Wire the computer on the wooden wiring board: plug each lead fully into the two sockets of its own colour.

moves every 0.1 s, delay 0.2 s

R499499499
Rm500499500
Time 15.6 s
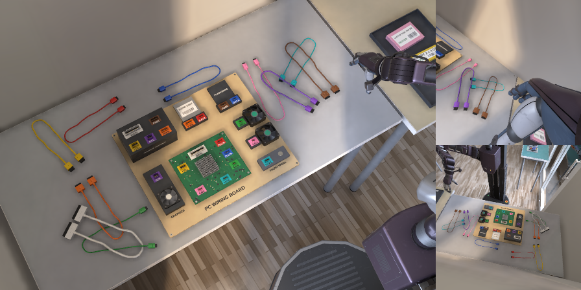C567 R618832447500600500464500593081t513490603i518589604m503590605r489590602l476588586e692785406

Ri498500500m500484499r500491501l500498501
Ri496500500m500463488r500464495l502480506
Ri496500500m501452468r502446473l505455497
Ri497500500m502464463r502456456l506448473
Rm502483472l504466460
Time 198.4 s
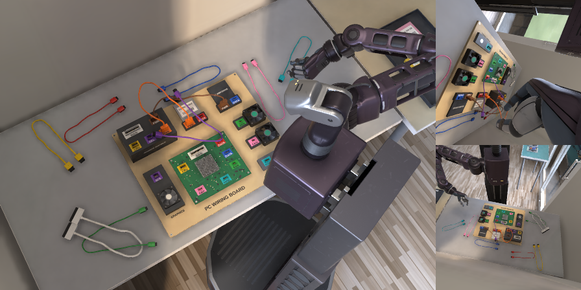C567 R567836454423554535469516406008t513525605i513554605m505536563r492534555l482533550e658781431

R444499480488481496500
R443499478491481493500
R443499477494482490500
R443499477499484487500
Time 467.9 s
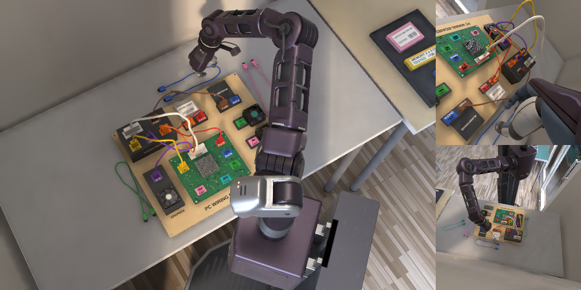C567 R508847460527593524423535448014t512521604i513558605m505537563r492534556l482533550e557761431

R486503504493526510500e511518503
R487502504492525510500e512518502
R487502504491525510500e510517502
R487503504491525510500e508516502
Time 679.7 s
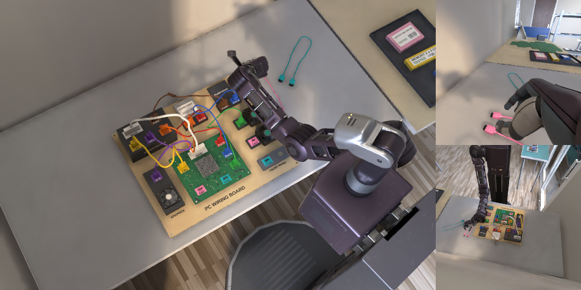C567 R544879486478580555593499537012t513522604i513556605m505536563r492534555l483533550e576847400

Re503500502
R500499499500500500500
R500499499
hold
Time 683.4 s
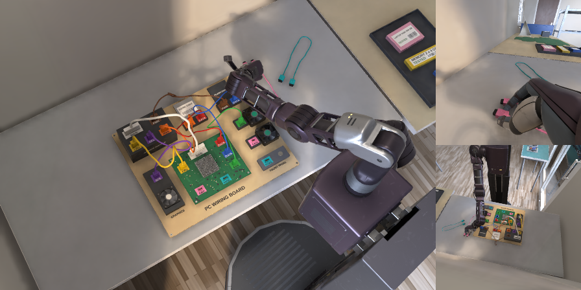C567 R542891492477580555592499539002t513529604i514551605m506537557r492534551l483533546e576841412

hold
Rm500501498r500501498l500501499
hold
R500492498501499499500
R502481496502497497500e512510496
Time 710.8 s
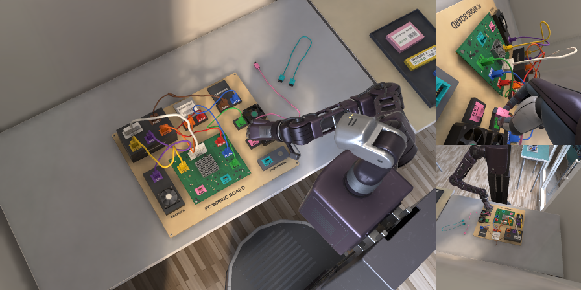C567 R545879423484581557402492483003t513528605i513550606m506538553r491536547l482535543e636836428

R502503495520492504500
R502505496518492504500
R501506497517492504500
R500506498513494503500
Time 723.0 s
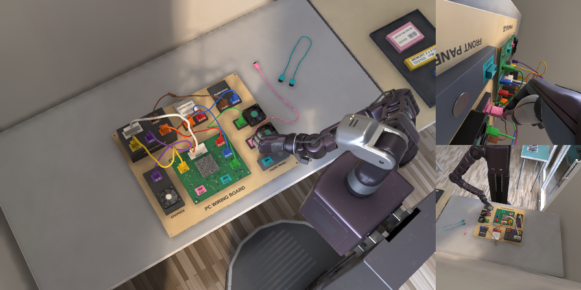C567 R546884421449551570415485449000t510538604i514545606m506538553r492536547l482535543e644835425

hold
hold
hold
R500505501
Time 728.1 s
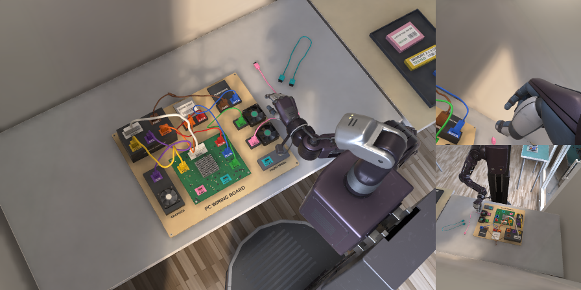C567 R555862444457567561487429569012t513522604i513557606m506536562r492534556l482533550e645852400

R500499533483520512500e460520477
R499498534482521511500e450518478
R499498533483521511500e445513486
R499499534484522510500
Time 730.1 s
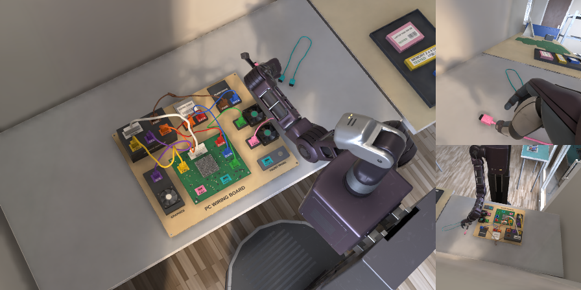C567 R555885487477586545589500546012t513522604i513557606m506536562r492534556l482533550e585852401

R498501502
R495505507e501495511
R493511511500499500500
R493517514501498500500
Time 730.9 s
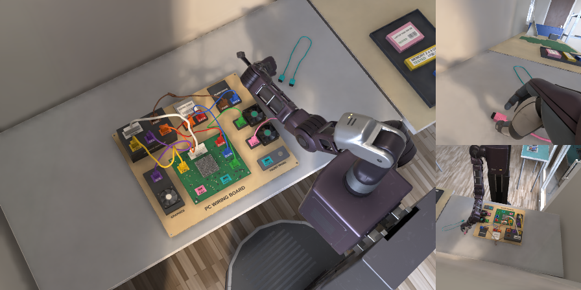C567 R552893493476586545588499548012t513522604i513557606m506536562r492534556l482533550e584847409

hold
hold
hold
R499501499
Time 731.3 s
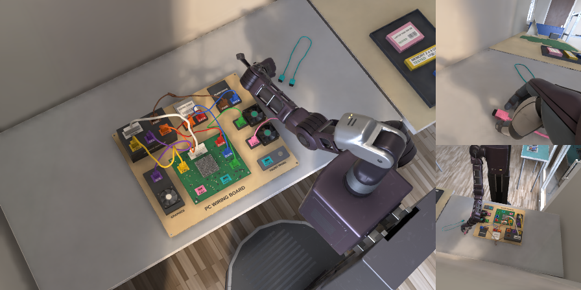C567 R552894493476586545588499548011t513522604i513557606m506536562r492534556l482533550e584847409

hold
Rt499499500
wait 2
Rt499504500i500494500
hold
Rt500504500
Rt500504500i501493500
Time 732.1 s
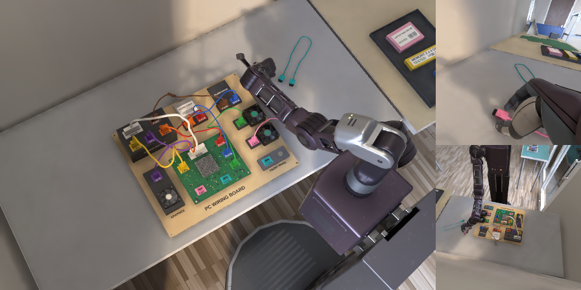C567 R552894493476586545588499548010t513523604i513555606m506536562r492534556l482533550e584847409

Rt500504500i501494500
Rt499504500i501493500
Rt500507498i501492497m500500499r500500499l500500499
R499501499t501515495i503485493m500500498r500500497l500500498
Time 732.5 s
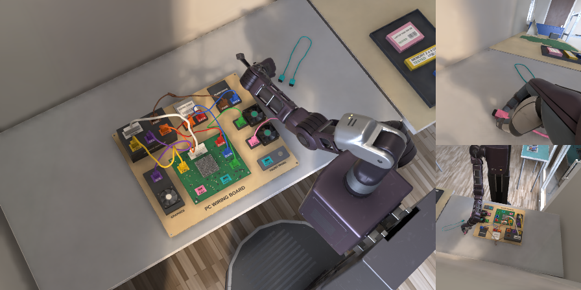C567 R552894493476586545588499548004t513526605i513549607m506536562r492534556l482533550e584847409

Rt502522491i504479489m500500497l501500498
Rm500500497l501500498
R500499499i503479491m500500497r500500498l501500498
R500496499m500500497r500500498
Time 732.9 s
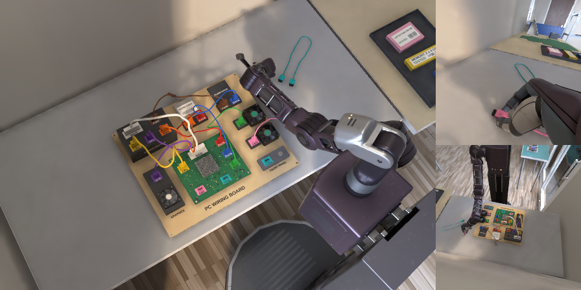C567 R552894493476586545588499548002t514527604i514548605m506536560r492534553l482533548e584847409

R500491499t501518493i503482492r500500498l500500498
R500486499t500512496i502487495m500500497r500500498l500500498
R500487498t500509497i501489496r500500498
Rt501510497m500500497r500500498l500500498
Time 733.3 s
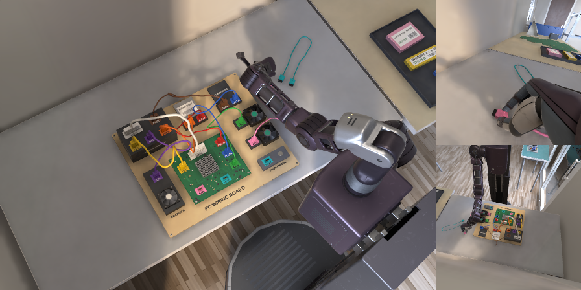C567 R552892493476586545588499548002t513528604i514548606m506536557r492534551l483533546e584847409

R499497499r500501498
Rt502511497m500501498l500501499
hold
hold
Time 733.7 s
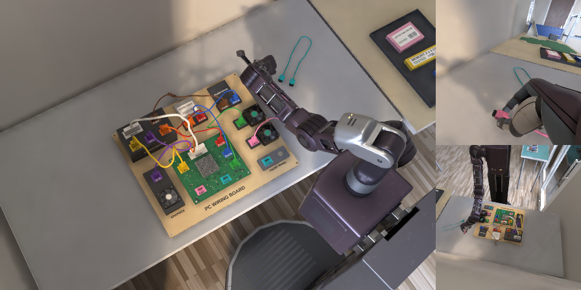C567 R552890493476586545588499548003t513527604i513548606m506536554r492534549l482533544e584848409

R500499499r499501499l500501499
R500498499
hold
R500499498
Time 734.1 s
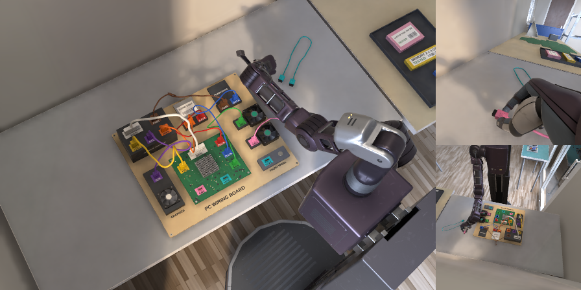C567 R552890493476586545588499548004t513527604i513548606m506537553r492535548l482534543e584848409

hold
hold
R501485500
R503469500501499500500
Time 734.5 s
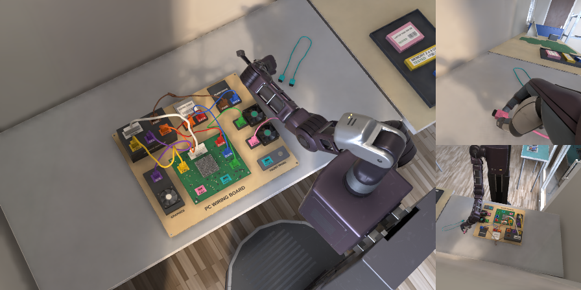C567 R552889493476586545588499548004t513527604i513548606m506537553r491535547l482535543e585848408

R504455496503497502500
R504448491506496504500t502512497i502489496r500501499e499509482
R504446483509495506500t502514496i502487495e496511472
R504447476512494508500t502516495i503485494
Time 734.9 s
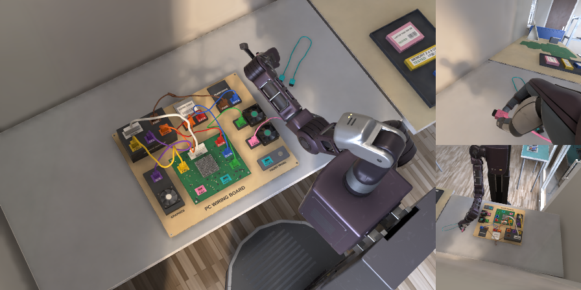C567 R553873492472583548586500551004t513527604i513548606m506537553r491536547l482535543e586850405

R502450469516491508500t502518494i503482493e517517473
R499454465519487507500t502520493i504481492e530519478
R494459462522483502500t502521492i502478490e537518479
R490465461524480498500t503521492
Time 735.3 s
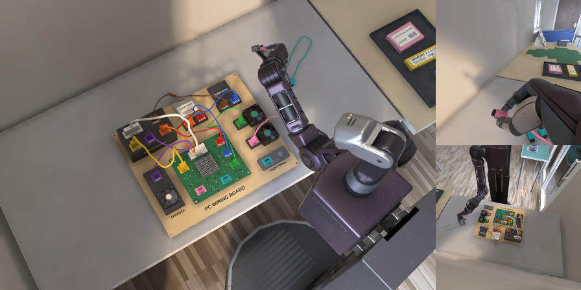C567 R554854482459571558581498559003t513528604i517548606m506537553r491536547l482535543e588855396

R486472463524479494500i504479490
R483478464525479490500e541508490
R482483466525480487500e545502505
R481487468524481485500e542499511
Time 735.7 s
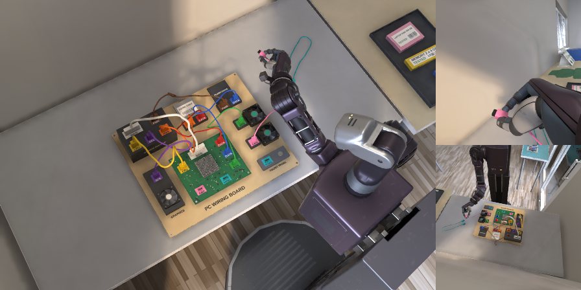C567 R549838466443551565558468575003t513527605i514548606m506537553r491536547l482535543e607862387

R480491470523482484500e530498506
R479493470522483482500e522498503
R479494470522484481500e519497508
R479495471521485480500e517495515
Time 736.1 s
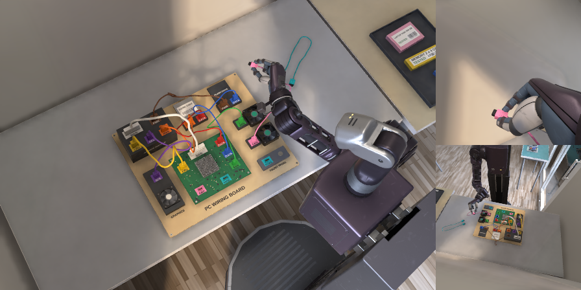C567 R542834455438544565531437571003t513527605i514548606m506537553r491536547l482535543e618861390

R479497473521485479500
R479498473521485478500
R480499472521486478500
R480500471521486479500
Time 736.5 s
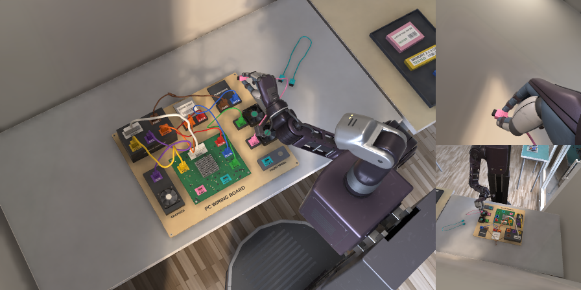C567 R533832441437542565490412547003t513527605i514548606m506537553r491536547l482535543e626859397

R480502471520486478500e502489526
R481503473519487479500t504522491e499488527
R488503483512492487500e498491518
Re499496507
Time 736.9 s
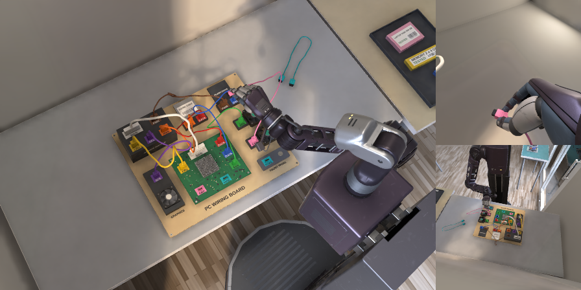C567 R525833430437542565456411516003t514527605i514548606m506537553r491536547l482535543e627855406

Rt502518493i502482492
Rt501512496i502488495
Rt500510497i499489496
Rt503510497i495488495
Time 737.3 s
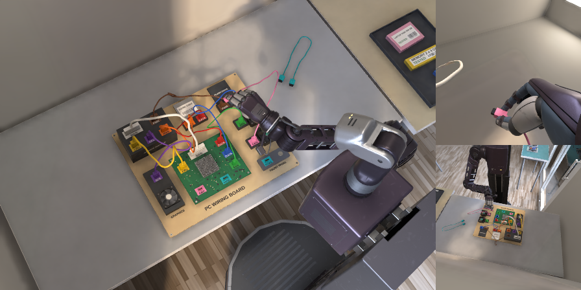C567 R524833428437542566452413511002t515528604i520548606m506537553r491536547l482535543e627854408

R498500500i498488496
Ri501489496
hold
hold
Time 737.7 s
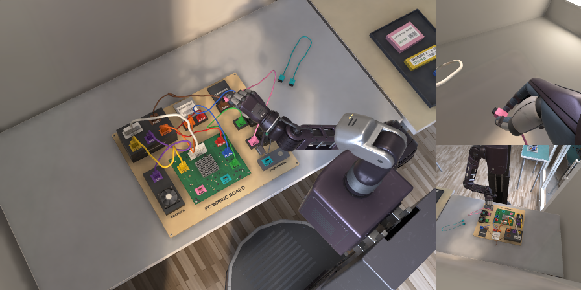C567 R523833428437542565452413511003t516527605i513549606m506537553r491536547l482535543e627854408

Rt499510497
hold
hold
hold
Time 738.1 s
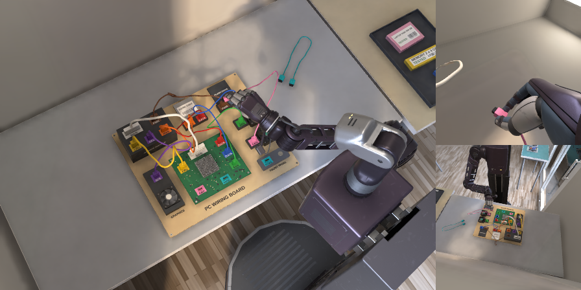C567 R523833428437542565452413511003t516527605i514549606m506537553r491536547l482535543e626854408

hold
R492503487509495490500
R484507474517490481500
R481510468520488477500t498511496i501488496
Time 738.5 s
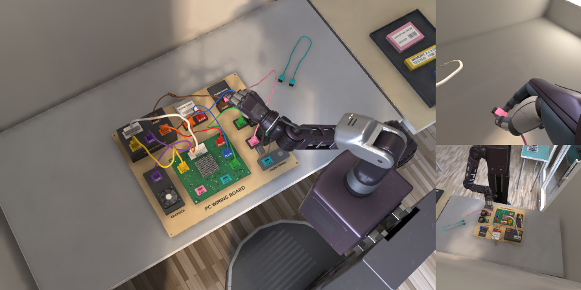C567 R523833428437543565451413510003t516527605i514549606m506537553r491536547l482535543e626854408

R481512467520488476500t498513496i502486495
R482515464520487475500t499516495i503484494e475487522
R482519462519487475500t500517494i503482493e471488518
R484525460518488476500t501519493i504480492e467493509
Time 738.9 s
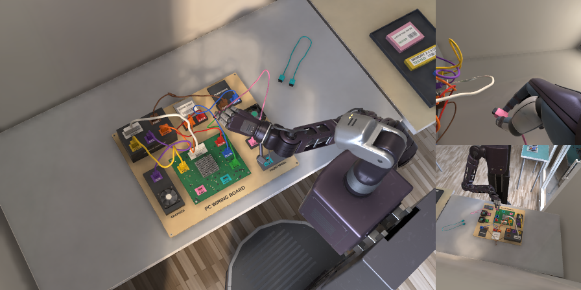C567 R516838415441543568427436477003t515527604i513549606m506537553r491536547l482535543e620850415

R484530457518489475500t501521492i503478490e464497500
R486534457516491477500e464502491
R487537458513493480500
R489543461508496485500
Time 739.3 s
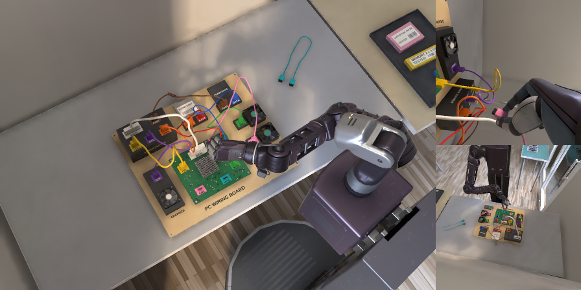C567 R509851396446545571416478450003t514528604i514548606m506537553r491536547l482535543e603848418

R490546465505498489500
R493546473502500494500
R494545481500502497500e497511477
R496538488e499507483
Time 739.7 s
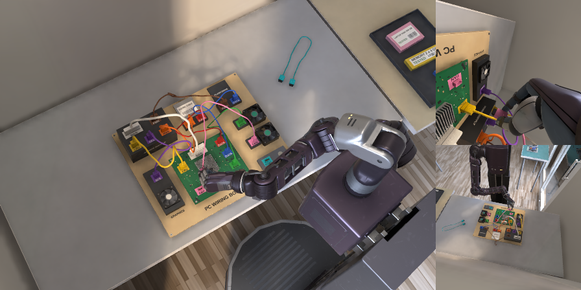C567 R505867383451547573416496446003t514528604i514548606m506537553r491536547l482535543e596852409

R497529494499501500500e500505489
R498516497t502518493i502481492
Rt501512496i501488495
Rt501510497i500489496
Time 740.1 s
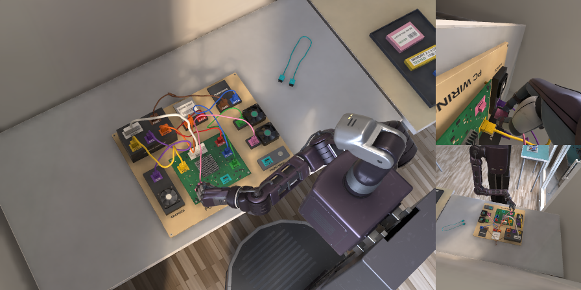C567 R504882379453548574415497448003t514527604i515548606m506537553r491536547l482535543e596855401

hold
Ri501489496
hold
R500501499501499500500
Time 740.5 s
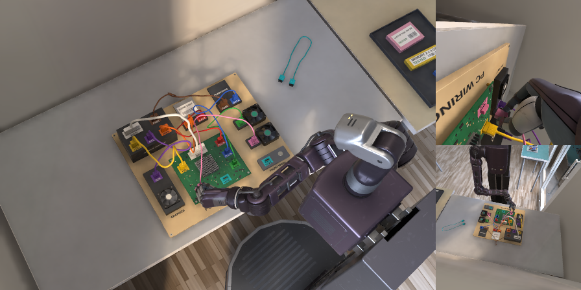C567 R504882379453548574415497448003t514527605i513549606m506537553r491536547l482535543e596856401

R501504499505497499500
R502508498509496499500
R502507499507497499500
R501505499503498500500
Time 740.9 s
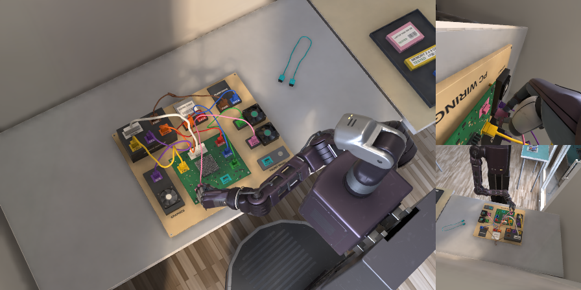C567 R504883379451545575416500446003t514527605i513549606m506537553r491536547l482535543e596855401

R500505500
R499506499
R499505499
R500502499
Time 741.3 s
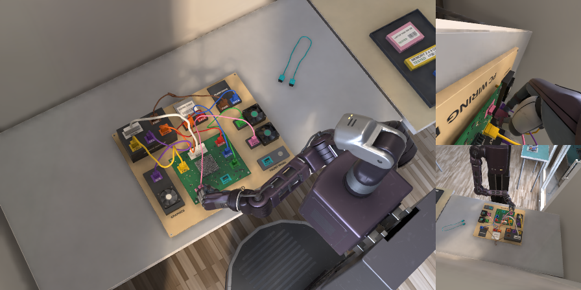C567 R504885379449542576417502444003t514527605i513549606m506537553r491536547l482535543e596856401

hold
hold
hold
hold
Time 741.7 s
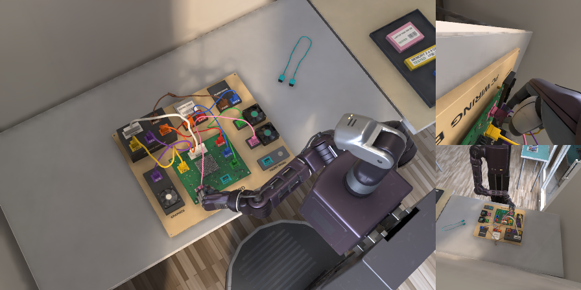C567 R504886378449542575417502444003t514527605i513549606m506537553r491536547l482535543e596856401

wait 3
R501501500497500500500t501515495i503485494
R501502501494500501500t501517494i503483493
R502503501492500502500t501518493i503481492
R502504501492500502500t502521492i504477490
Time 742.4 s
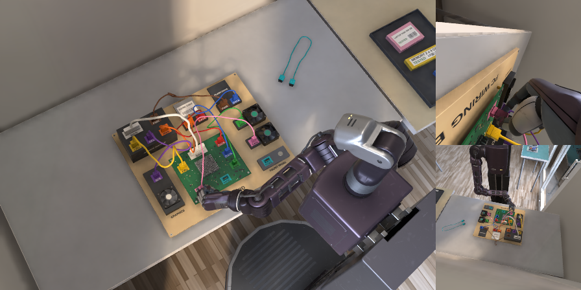C567 R504886379449544574418499443003t513528604i514549606m506537553r491536547l482535543e597856401

R502505501492500502500t504524490i505474487
R502506502492500502500t505526488i504470483
R502506502492499502500t507528486i507467481
R502506503492499501500t508531483i508465478
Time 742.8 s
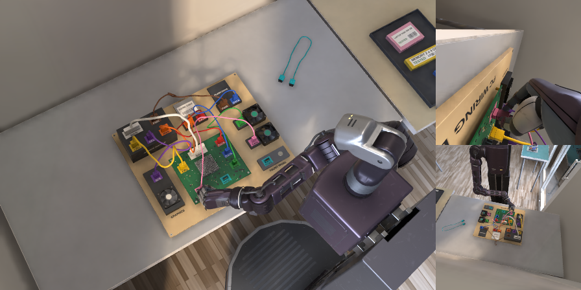C567 R505887379447550568418489444001t511529604i513550606m506537553r491536547l482535543e600856402

R503507503492499501500
R502507503492499501500t509530484i508465479
R502507503t510528485
hold
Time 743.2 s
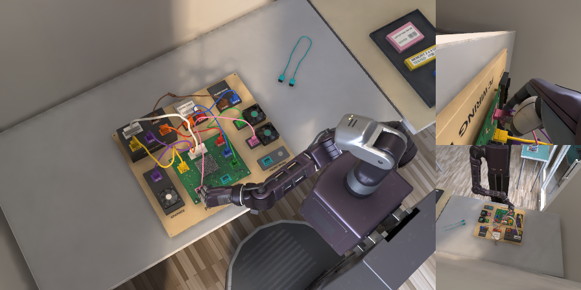C567 R505887379444555562419482444000t509532603i513551606m506537553r491536547l482535543e602856403

hold
R501508502499501499500
R500508503498501498500
R500509504497500498500
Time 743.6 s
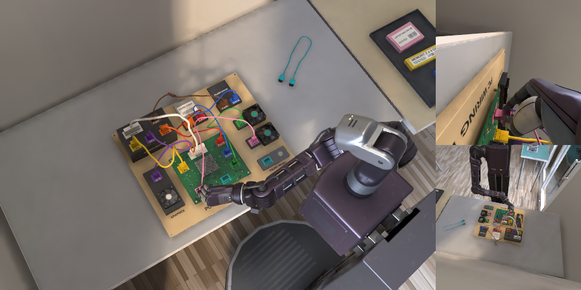C567 R505888379443556560420479444000t509532602i513551606m506537553r491536547l482535543e603856404

R500509504497500498500t511526486
R500509504t507528485i508463478
hold
hold
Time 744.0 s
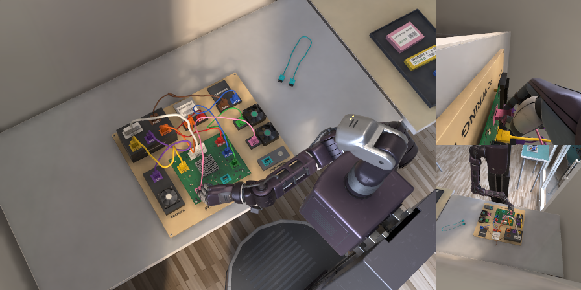C567 R505888379443558558420477445000t508533602i513552607m506537553r491536547l482535543e603856404

Rt510525487
hold
Rt511522489i508463480
R500506503503501497500t511519491i507466483
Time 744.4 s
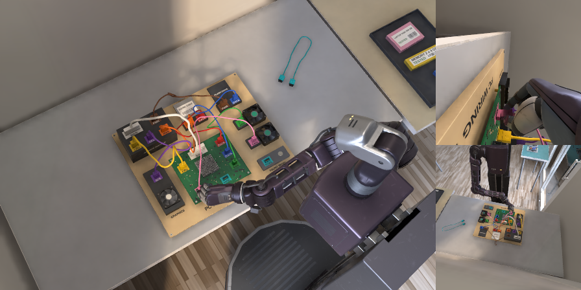C567 R505888379443559558420477445000t506535601i513553607m506537553r491536547l482535543e603856404

R500504502506501495500t510517493i506469485
R499503502508501495500t510515494i506471487e491497502
R499502501508500495500t508514495i505472488
R499501501509501495500i505473489
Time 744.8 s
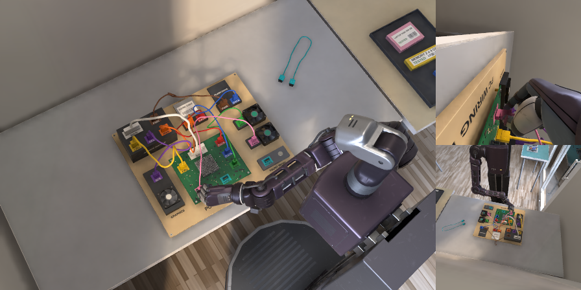C567 R505888379445557561419482444000t507534602i513553607m506537553r491536547l482535543e602856404

R499501500508501496500t507514494i505475489
R499502500505501497500t505515494i504476490
R500502501i504478491
hold
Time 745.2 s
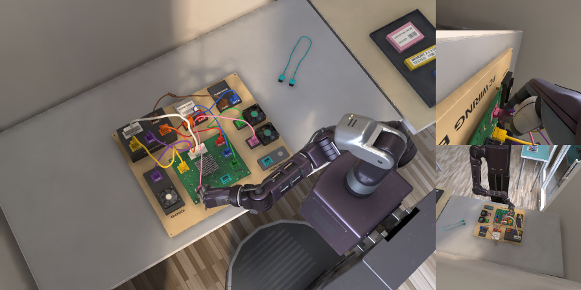C567 R505887379448552568418492443001t511531603i513551606m506537553r491536547l482535543e598855404

hold
R500501500t502513495i502484494
R500500499500500500500t501504499i501494499
R499499499t500499500i500501500
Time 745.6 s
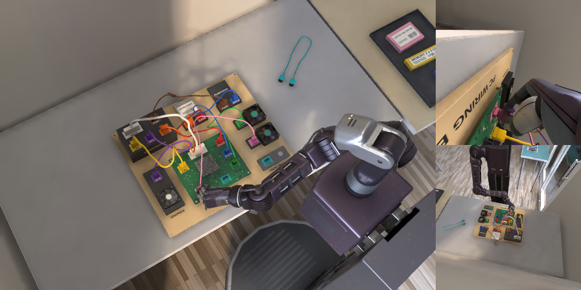C567 R505887379449552568418494444001t511530603i513551606m506537553r491536547l482535543e598855404

R499498499t500497500i500503500
R498495500501502501500t500495500i500505499
R498492501501504502500t501490500i500508498m500501503r500499503l500500502
R499490501501505502500t502492501i500506499m500499504l500499503
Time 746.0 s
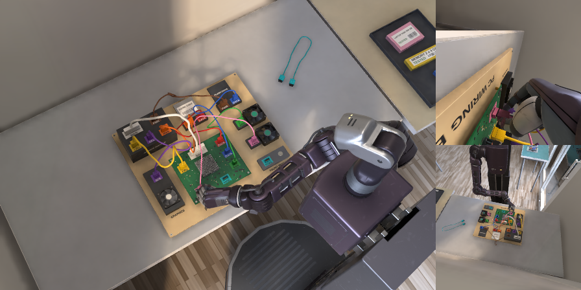C567 R504886379449552569417493444006t510527603i513554606m506537553r491536547l482535543e598855403

R499490501501504502500t502496501i500502500m500498506r500498506l500498505
R499494500500503502500m500499506r500500504l500499503
R499498500500501501500m499500505r500500503l500500503
Rr500500502
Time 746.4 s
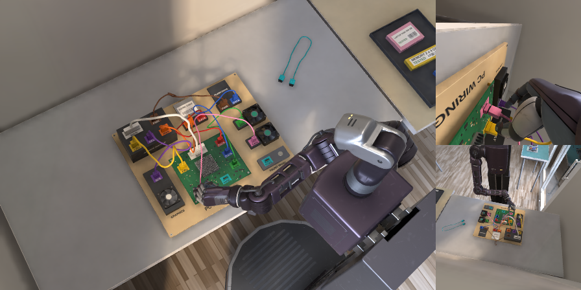C567 R504882380452550572415491449015t512520604i513559605m506536558r492534551l482533547e597856402

hold
Rt500505500i499494500m500500501r500499502l501499502
R500501501
R500502502t500505500i500493500
Rt500505500i501493500
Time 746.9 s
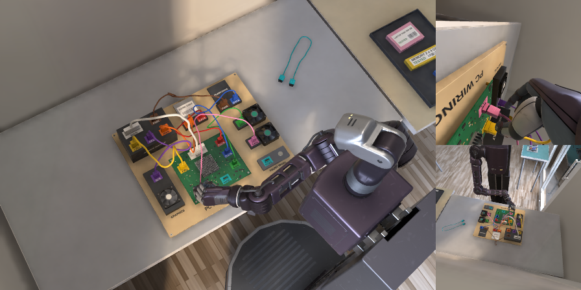C567 R504882380452550572414491449011t512522605i513556606m505536562r492534555l482533550e597856402

Rt500504500i501493500
Rt500505500i501493500
Rt500505500i501493499
Rt500505500i501493498
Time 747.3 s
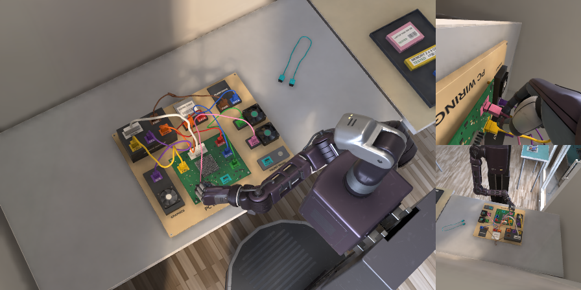C567 R504883380452550572414491449001t512528605i513548606m505536562r492534555l482532550e598856402

Rt500505500i501493498
Rt500505500
Rt500506500
Rt500507499i500497499
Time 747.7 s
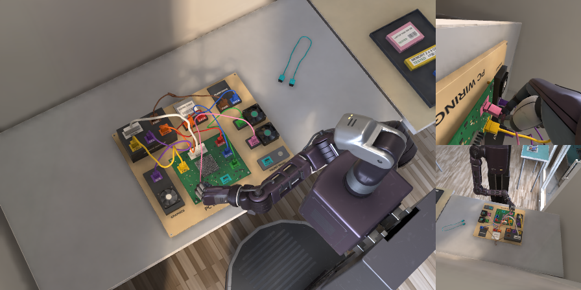C567 R504883380452550572414491449000t512532605i514545606m505536562r492534555l482532550e598856402

Rt501508497i502491497
Rt502512495i503485495m500500498r500500498l500500498
Rt502517493i503481492m500500497l501500498
Rr500500497
